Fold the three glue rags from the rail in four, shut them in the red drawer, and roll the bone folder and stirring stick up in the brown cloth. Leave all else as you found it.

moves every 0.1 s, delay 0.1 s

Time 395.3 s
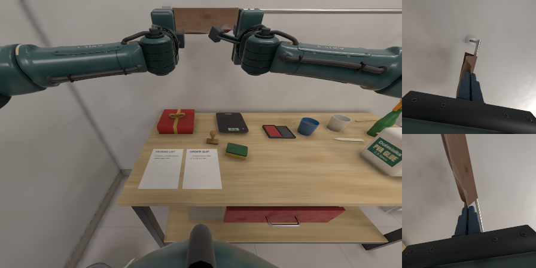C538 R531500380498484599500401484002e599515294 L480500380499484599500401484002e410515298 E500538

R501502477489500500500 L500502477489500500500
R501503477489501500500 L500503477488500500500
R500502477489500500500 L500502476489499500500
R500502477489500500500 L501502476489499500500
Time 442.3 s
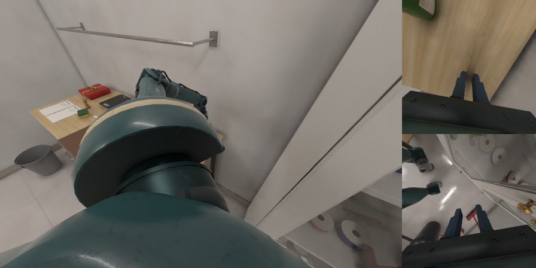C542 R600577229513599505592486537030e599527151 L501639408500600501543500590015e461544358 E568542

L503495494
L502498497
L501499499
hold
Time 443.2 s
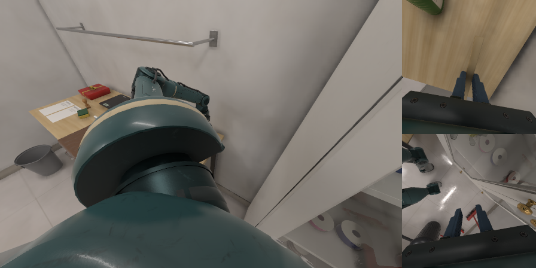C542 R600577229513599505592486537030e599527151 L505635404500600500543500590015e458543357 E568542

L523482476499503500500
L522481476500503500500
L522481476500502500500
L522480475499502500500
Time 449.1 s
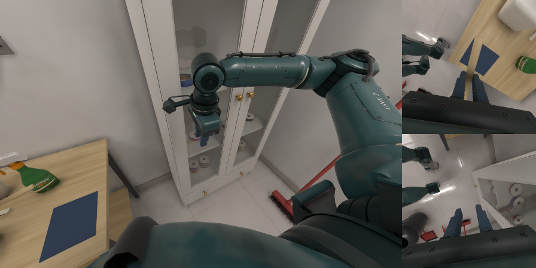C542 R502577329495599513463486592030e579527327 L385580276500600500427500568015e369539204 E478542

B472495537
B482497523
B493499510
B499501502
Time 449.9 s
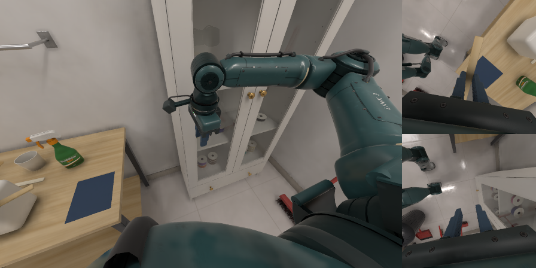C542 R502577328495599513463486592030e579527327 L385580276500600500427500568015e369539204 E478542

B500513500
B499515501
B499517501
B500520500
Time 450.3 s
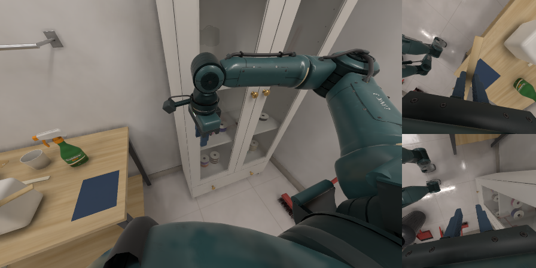C542 R502577328495599513463486592030e579527327 L385580276500600500427500568015e369539204 E478542

B500522500
B500524500
B500525500
B500527500
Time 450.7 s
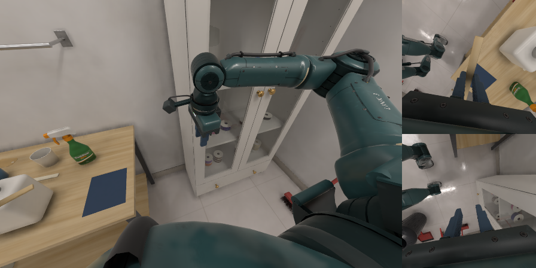C542 R502577328495599513463486592030e579527327 L385580276500600500427500568015e369539204 E478542

B500529500
B500531501
B500533501
B500534500
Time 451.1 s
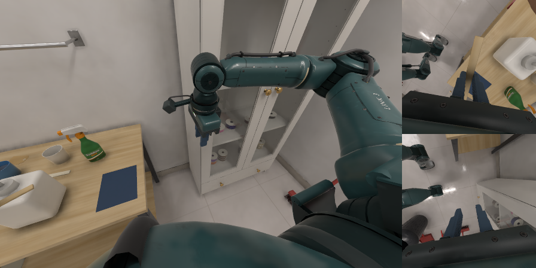C542 R502577328495599513463486592030e579527327 L385580276500600500427500568015e369539204 E478542

B500536500
B500537500
B500538501
B500539500
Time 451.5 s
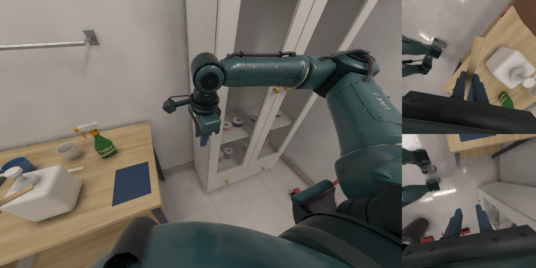C542 R502577328495599513463486592030e579527327 L385580276500600500427500568015e369539204 E478542

B500540500
B500540500
B500541501
B500541501
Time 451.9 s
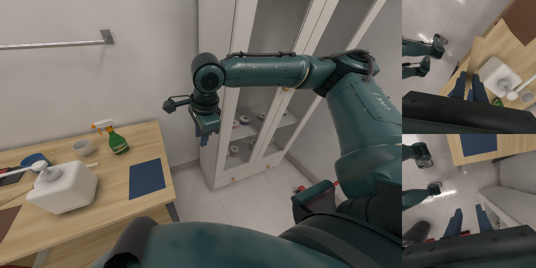C542 R502577328495599513463486592030e579527327 L385580276500600500427500568015e369539204 E478542

B500542500
B500542500
B500542500
B500542501
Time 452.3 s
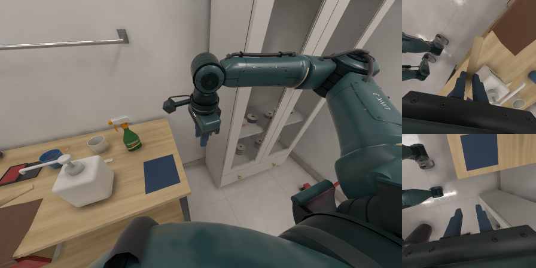C542 R502577328495599513463486592030e579527327 L385580276500600500427500568015e369539204 E478542

B500542501
B500542501
B500541500
B500540500
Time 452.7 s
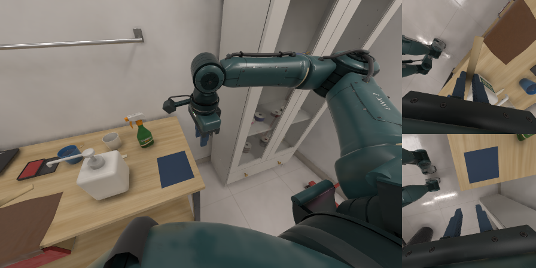C542 R502577328495599513463486592030e579527327 L385580276500600500427500568015e369539204 E478542

B500539500
B500538500
B500538500
B500537501
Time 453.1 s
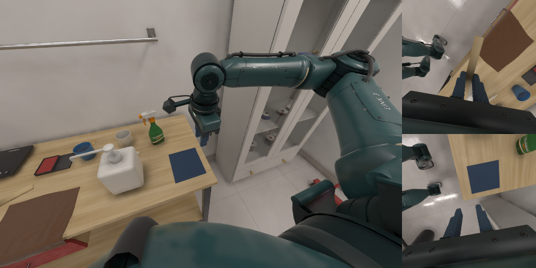C542 R502577328495599513463486592030e579527327 L385580276500600500427500568015e369539204 E478542

B500535501
B500533500
B500532500
B500531500
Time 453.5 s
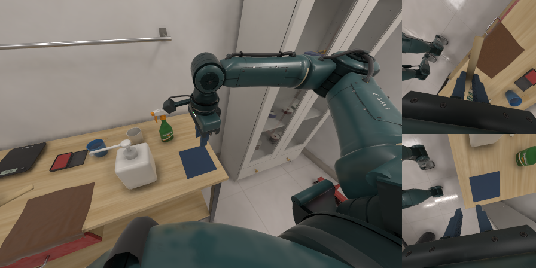C542 R502577328495599513463486592030e579527327 L385580276500600500427500568015e369539204 E478542

B500529501
B500527500
B500525500
B500523500
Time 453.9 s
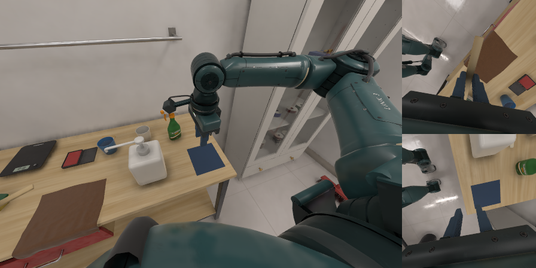C542 R502577328495599513463486592030e579527327 L385580276500600500427500568015e369539204 E478542

B500521501
B500519500
B500517500
B500514500
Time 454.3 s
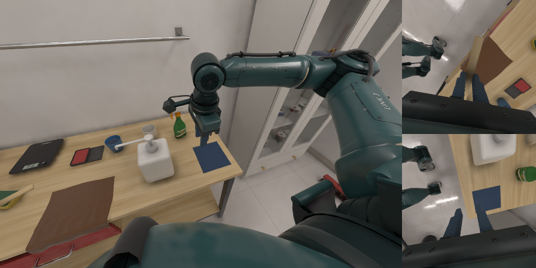C542 R502577328495599513463486592030e579527327 L385580276500600500427500568015e369539204 E478542

B500512500
B500510500
B500508500
B500505500
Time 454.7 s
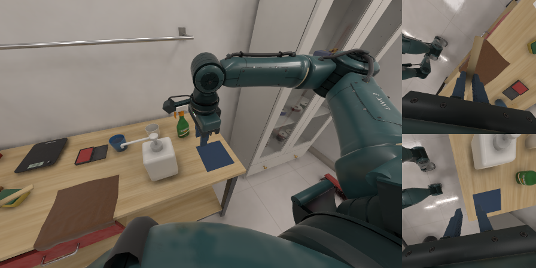C542 R502577328495599513463486592030e579527327 L385580276500600500427500568015e369539204 E478542

hold
B500502502
B502505506
B504510512
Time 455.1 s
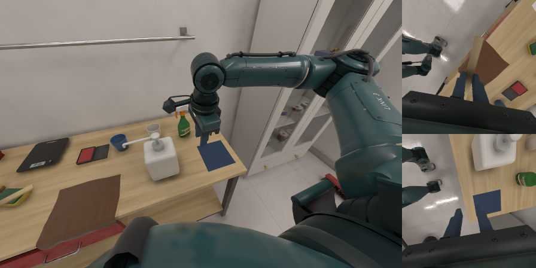C542 R502577328495599513463486592030e579527327 L384580276500600500427500568015e368539204 E478542

B507516518
B509522523
B511526528
B512530532
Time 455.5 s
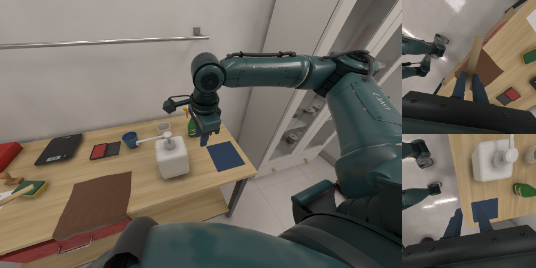C542 R502577328495599513463486592030e579527327 L385580276500600500427500568015e369539204 E478542

B513533536
B513536539
B514537541
B515538542
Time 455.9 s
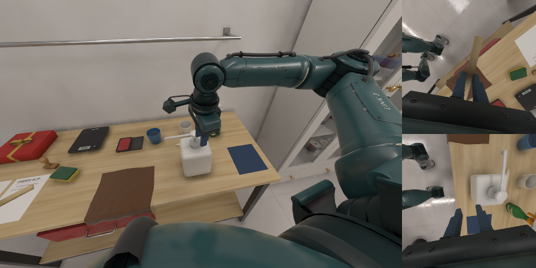C542 R502577328495599513463486592030e579527327 L385580276500600500427500568015e369539204 E478542

B515539542
B514538542
B514537540
B513534538
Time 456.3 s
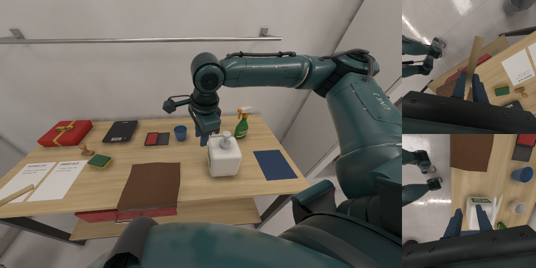C542 R502577328495599513463486592030e579527327 L385580276500600500427500568015e369539204 E478542

B513532535
B511528531
B510524526
B507519521
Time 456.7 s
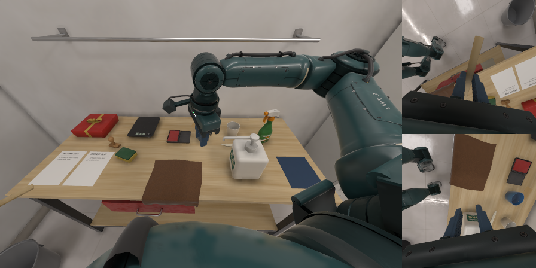C542 R502577328495599513463486592030e580527327 L385580276500600500427501568015e369539204 E478542

B506514515
B503508509
hold
hold
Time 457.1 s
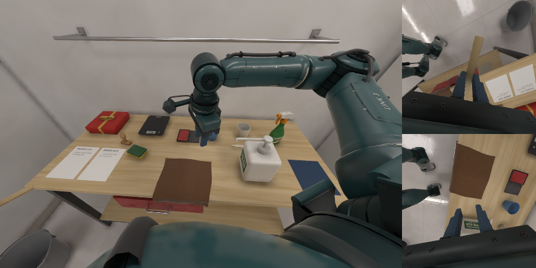C542 R502577328495599513463486592030e580527327 L385580276500600500427501568015e369539204 E478542

hold
hold
hold
hold
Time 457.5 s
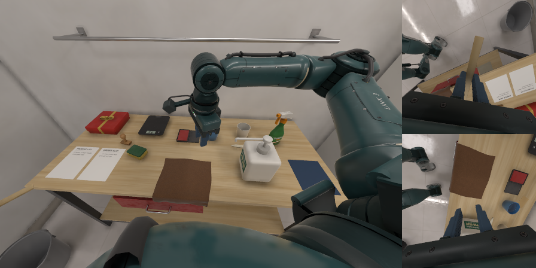C542 R502577328495599513463486592030e579527327 L385580276500600500427500568015e369539204 E478542

hold
R505500509500501500506
R511500520499503500500
R518500532498505499500
R523501540498506499500
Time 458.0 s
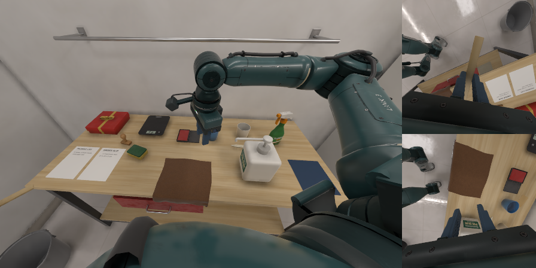C542 R505577334495599512466487593036e583528326 L385580276500600500427500568015e369539204 E478542

R525501542499506499500
R526501541499506499500
R527500539498506499500
R527500537498506499500e510501495
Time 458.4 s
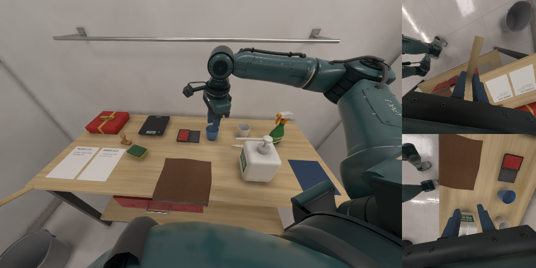C542 R516577351497600509474490596036e588531323 L385580276500600500427500568015e369539204 E478542

R528500535499507499500e507499496
R528500534499507499500e505499497
R528500531499506499500
R529500529499506499500
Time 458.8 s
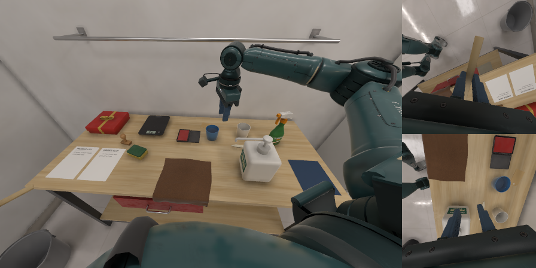C542 R527577365499600507483493598036e591530322 L385580276500600500427500568015e369539204 E478542

R531501527498507499500
R532503526498508499500
R535507526499508500500
R539511525499508500500
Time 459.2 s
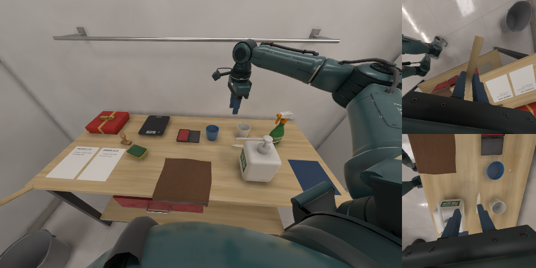C542 R540578376500600504493496600036e593532321 L385580276500600500427500568015e369539204 E478542

R540514523499508500500
R538516521499507500500e504503498
R533518518499507500500
R527518514499508500500
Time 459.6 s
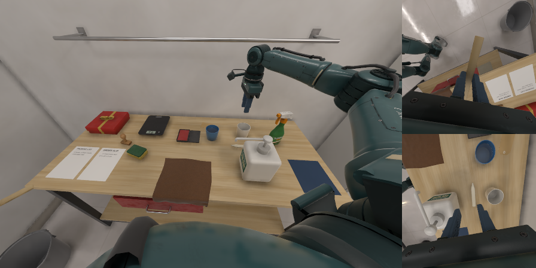C542 R557584386500600502504498600036e594534320 L385580276500600500427500568015e369539204 E478542

R518519509499507500500
R511519505499504500500
R506521503500502500500
R504523502
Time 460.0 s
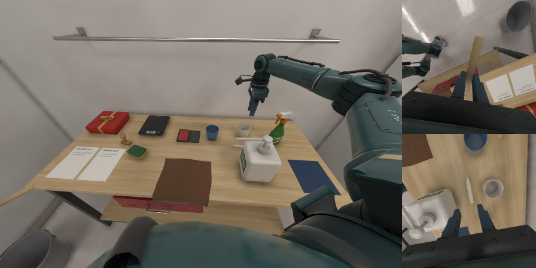C542 R564592389500600500512500599036e594538321 L385580276500600500427500568015e369539204 E478542

R503525501
R503526501
R503528501
R502530501
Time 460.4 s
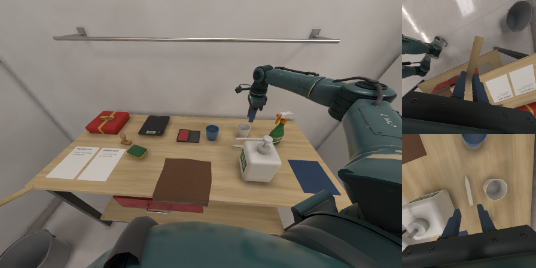C542 R565603390500600500513500599036e594542321 L385580276500600500427500568015e369539204 E478542

R501532500
R501532500e496509502
R500527500
R500520500
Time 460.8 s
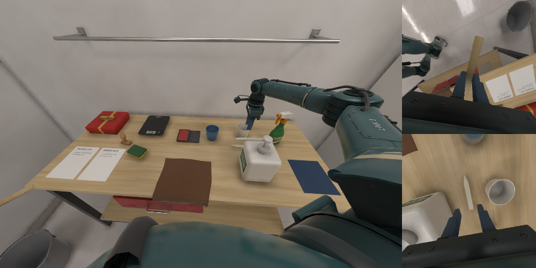C542 R566616390500600500513500599036e592546322 L385580276500600500427500568015e369539204 E478542

R500511500
hold
hold
hold
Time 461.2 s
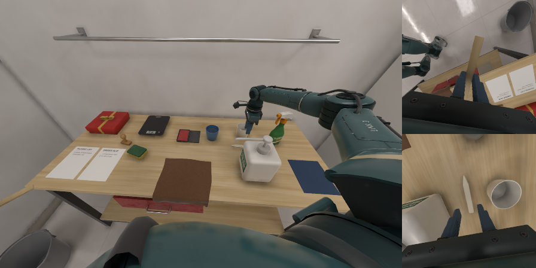C542 R566620390500600500513500599036e592547322 L385580276500600500427500568015e369539204 E478542

Re500496500
Re498489502
Re496487504
Re496486503
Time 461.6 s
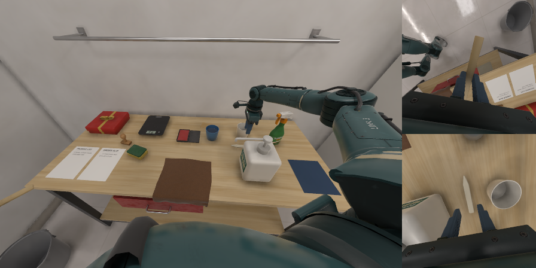C542 R566620390500600500513500599036e591544323 L385580276500600500427500568015e369539204 E478542

Re494486503 Le501499500
Re493485504 Le500501500
Re493485503
Re492486504
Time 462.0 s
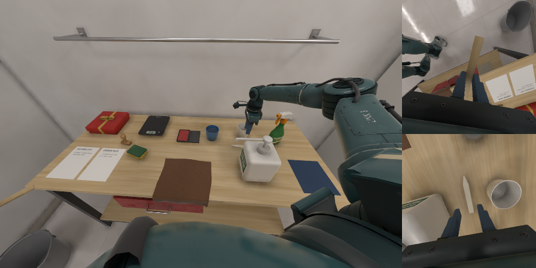C542 R566620390500600500513500599036e588538324 L385580276500600500427500568015e369539204 E478542

Re492486503
Re491486503
Re489486504
hold
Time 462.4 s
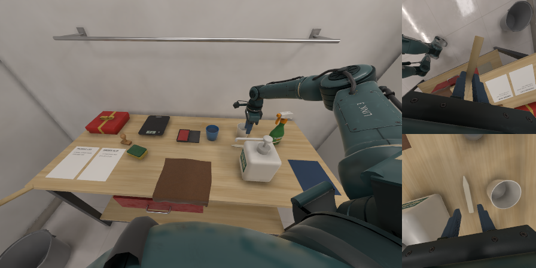C542 R566620390500600500513500599036e585532325 L385580276500600500427500568015e369539204 E478542

Re495495502
hold
hold
hold
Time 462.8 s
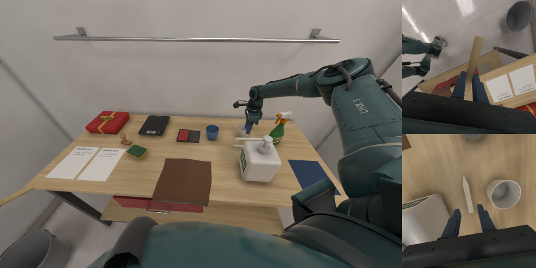C542 R566620390500600500513500599036e583531326 L385580276500600500427500568015e369539204 E478542

R501505499
R501509499
R502515499e502513501
R502519499499501500500e502519501
R503522498e503520499
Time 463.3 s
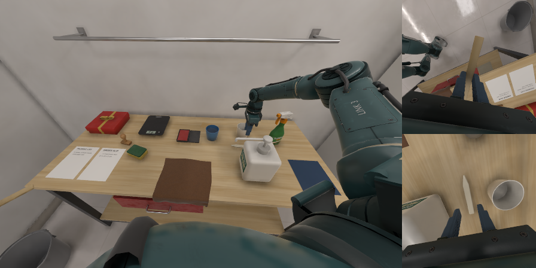C542 R566624390500600500513500599036e584535326 L385580276500600500427500568015e369539204 E478542

R502521499500501500500e502519501
R502521499e501518499
R502521499500501500500e499518500
R503522498e499518500
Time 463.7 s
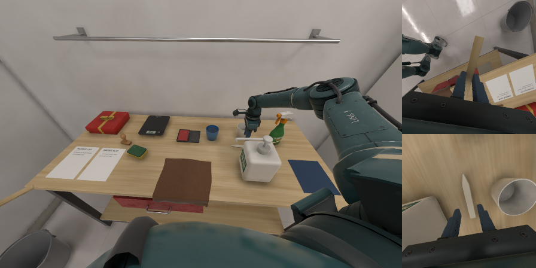C542 R567633389500600499515501599036e584543326 L385580276500600500427500568015e369539204 E478542

R502521498500501500500e499518499
R502517499e499515499
R501512499e499512500
R500506500
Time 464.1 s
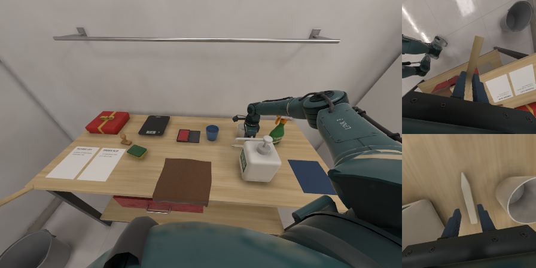C542 R568641389500600499516501599036e583550326 L385580276500600500427500568015e369539204 E478542

R500502500
hold
hold
R500505500
R500511500
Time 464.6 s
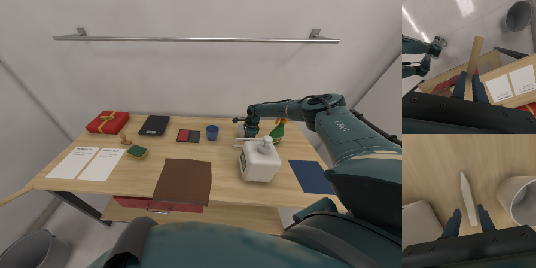C542 R568642389500600499516501599036e583551326 L385580276500600500427500568015e369539204 E478542

R500514500
R500514500501501500500
R500514501
R500513500
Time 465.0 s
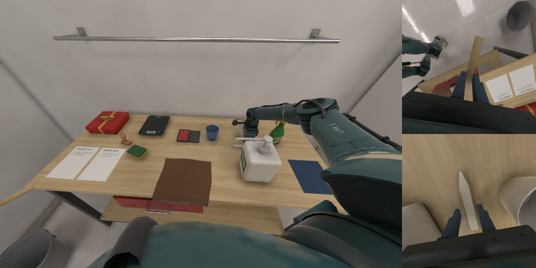C542 R568648389500600500516500599036e581555326 L385580276500600500427500568015e369539204 E478542

R500508500
hold
hold
hold
R500501501
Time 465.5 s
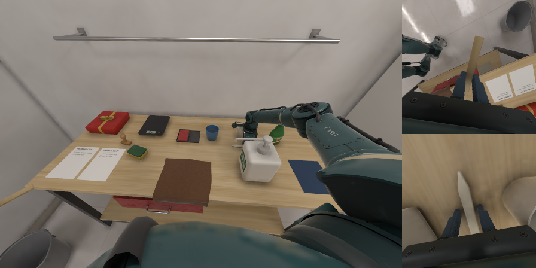C542 R568651389500600500516500599036e580557326 L385580276500600500427500568015e369539204 E478542

hold
R499502500
hold
R500502500
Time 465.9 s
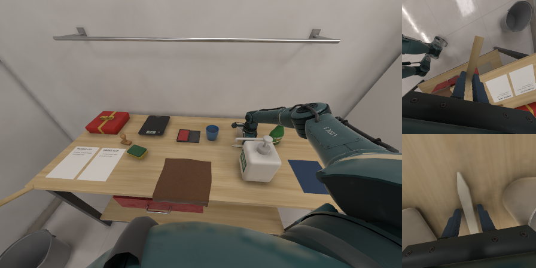C542 R568651389500600500517500599036e579557326 L385580276500600500427500568015e369539204 E478542

R500502500
R500500500
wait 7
R500501500
hold
hold
R500502500
hold
hold
R501502500500500500495
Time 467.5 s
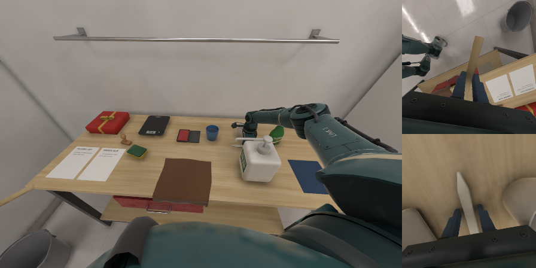C542 R568651389500600500517500599036e579557326 L385580276500600500427500568015e369539204 E478542

hold
R500502500500500500495
hold
R500502500500500500495
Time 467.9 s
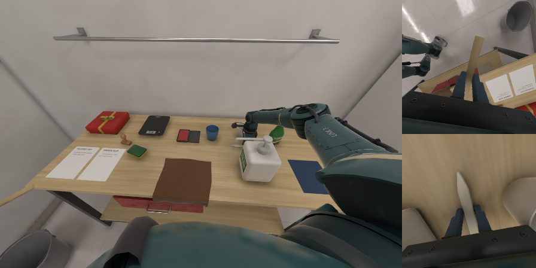C542 R568651389500600500517500599027e579557326 L385580276500600500427500568015e369539204 E478542

hold
R500502500500500500495
hold
R500502500500500500495
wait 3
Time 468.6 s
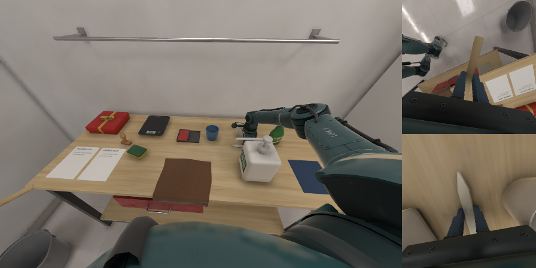C542 R568651389500600500517500599021e579557326 L385580276500600500427500568015e369539204 E478542

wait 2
R500497500
R500492500
R501483500
R501476500
R501471500
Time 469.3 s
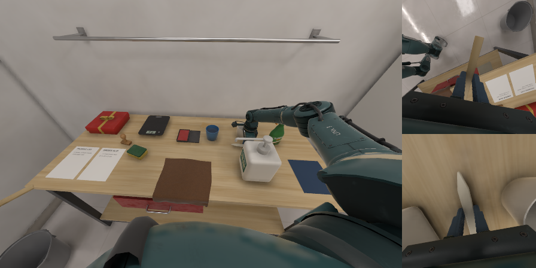C542 R568647389500600501517499599021e583553326 L385580276500600500427500568015e369539204 E478542

R499469500499500500500
R499467499
R497464499500501500500e510477498
R494460498500502500500
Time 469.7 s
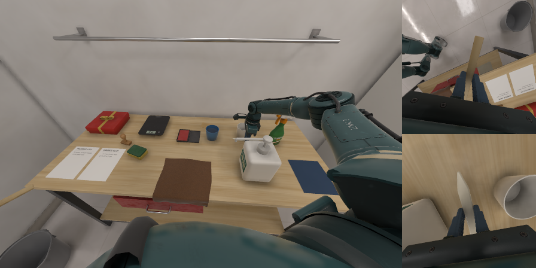C542 R568634389500600500517500599021e588544324 L385580276500600500427500568015e369539204 E478542

R490456497499503500500
R487455495499503500500
R483456494500503500500
R480460494500503500500e502479497
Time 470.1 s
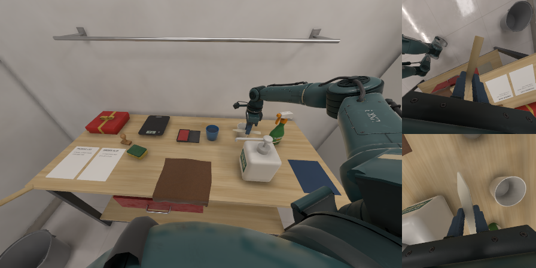C542 R563616387500600500521500598021e592535322 L385580276500600500427500568015e369539204 E478542

R478464494500504500500
R472468492500507500500
R467470491500509499500
R459473490499510500500
